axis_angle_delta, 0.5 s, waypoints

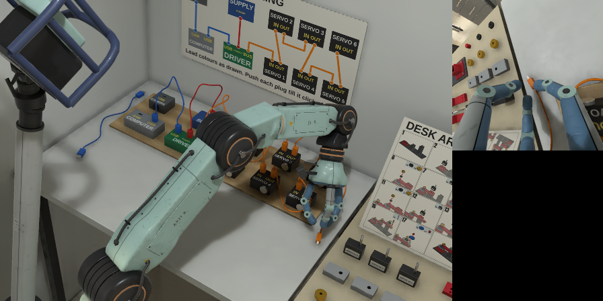R 441 -254 55, -55 -25 -80, 64 49 -59, 24, tips 0 -20 146, 17 10 147, -17 10 146. Base. Camera -607 -607 1152, 66 40 -64, 56 -83 5

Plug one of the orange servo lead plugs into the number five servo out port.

position: 0.2 0.0 -0.7; rotation: -0.44 0.28 -0.85 19.1; gripper: 2.4; thumb: 0.0 0.0 0.0; index: 0.0 0.0 0.0; middle: 0.0 0.0 0.0
